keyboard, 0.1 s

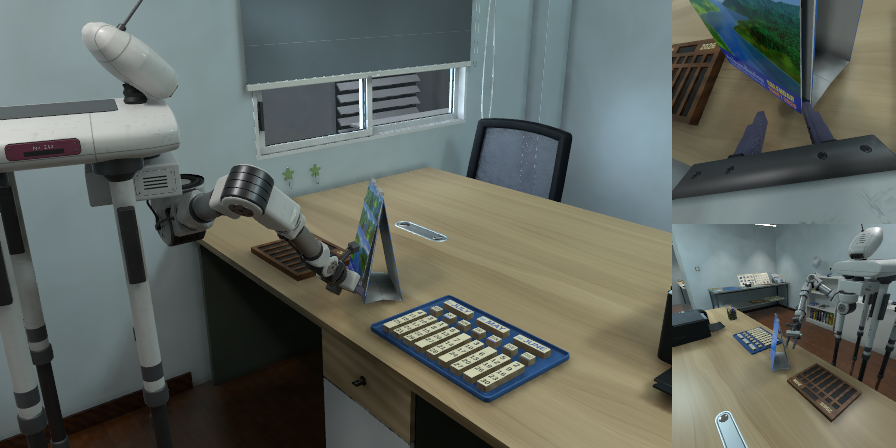R 22 755 1580, 33 65 68, 83 14 -53, 50. Base. Camera 1558, -1 34 94, 100 3 0

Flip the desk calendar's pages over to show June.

> d1
